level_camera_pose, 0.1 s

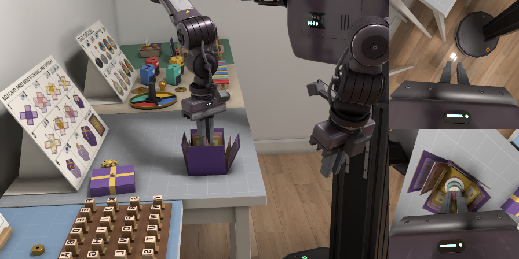R 0 488 1146, 0 100 1, -81 0 -58, 11. L 244 437 845, -10 94 34, 89 -6 45, 12. Base. Camera 568, -2 37 93, 100 6 0
R500622537500600501419500442011 L561609461490594534589494545012 B500500500

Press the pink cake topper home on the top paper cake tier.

R500622536500600501419500442000 L561609461490594534589493545012
